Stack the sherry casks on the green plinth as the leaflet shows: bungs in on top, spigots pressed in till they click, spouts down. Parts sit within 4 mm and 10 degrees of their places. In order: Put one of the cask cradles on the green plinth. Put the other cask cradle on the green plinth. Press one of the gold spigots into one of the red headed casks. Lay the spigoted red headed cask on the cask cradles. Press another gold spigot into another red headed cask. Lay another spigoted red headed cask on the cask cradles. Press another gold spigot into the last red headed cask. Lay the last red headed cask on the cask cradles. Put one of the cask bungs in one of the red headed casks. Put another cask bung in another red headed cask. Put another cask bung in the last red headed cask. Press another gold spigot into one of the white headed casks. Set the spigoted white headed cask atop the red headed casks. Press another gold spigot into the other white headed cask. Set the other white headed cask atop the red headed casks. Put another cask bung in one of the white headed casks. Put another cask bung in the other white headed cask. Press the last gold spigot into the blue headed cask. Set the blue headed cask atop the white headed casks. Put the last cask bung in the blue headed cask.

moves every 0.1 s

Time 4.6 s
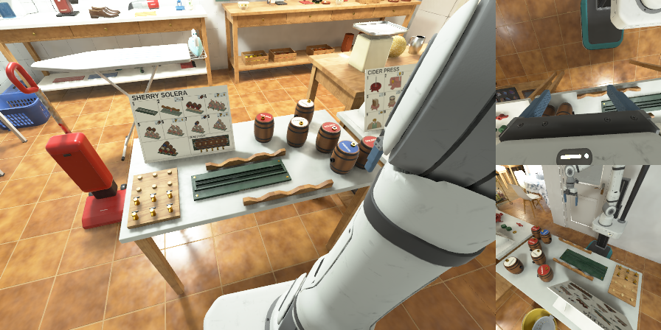C545 R590601347499600500402500481110e535517276 E489545

hold
R500498500
R500493500e500493500
R500486500e500485500
R500479500e500479500
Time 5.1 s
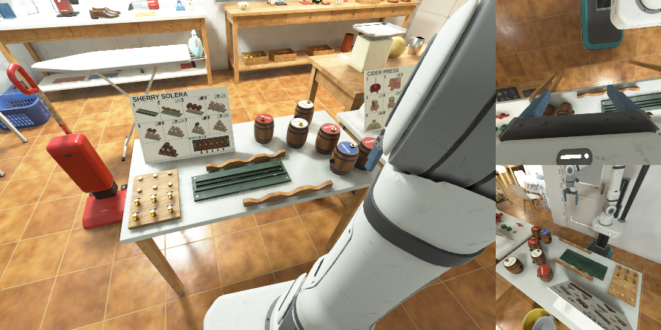C545 R590600347499600500402500481110e535517276 E489545

R500474500e499478499
R500472500e499478499
R500475500e500478500
R500478500e500478500
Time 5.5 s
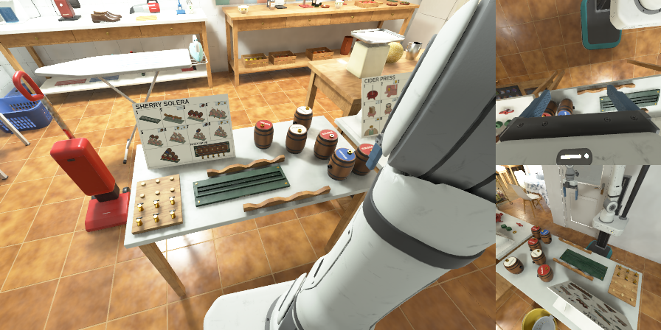C545 R590599347500600500402500481110e535517275 E489545

R500479500e500478500
R500479500e500478500
R500479500e500478500
R500478500e500478500
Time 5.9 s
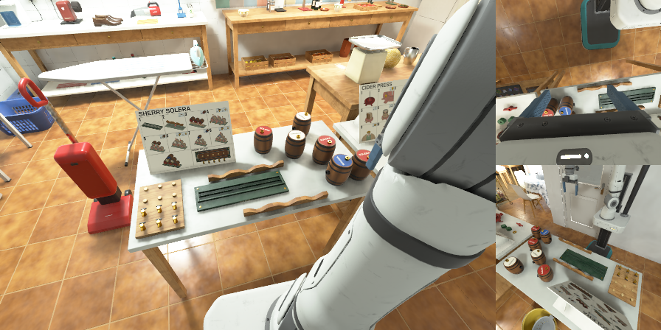C545 R590599347499600500402500481110e535517275 E489545

R500478500e500478500
R500479500e500478500
R500479500e500478500
R500480500e500478500
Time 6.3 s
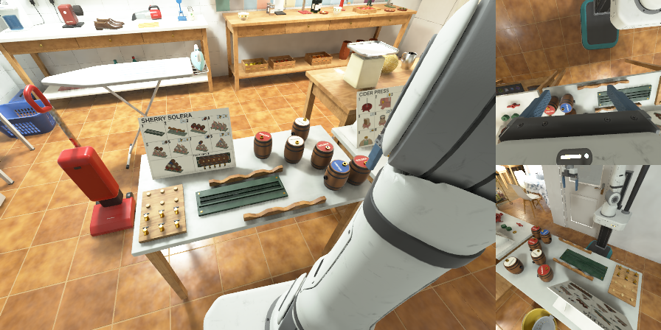C545 R590599347499600500402500481110e535517275 E489545

R500485500e501479501
R500493500e501487501
hold
hold
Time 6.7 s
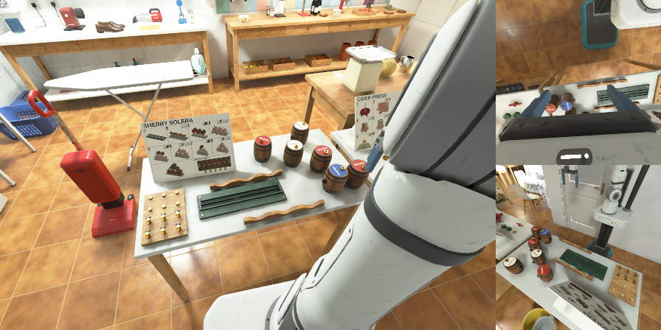C545 R590601347499600500402499481110e535517276 E489545

hold
hold
R498504502500502500460
R496510506500505500460
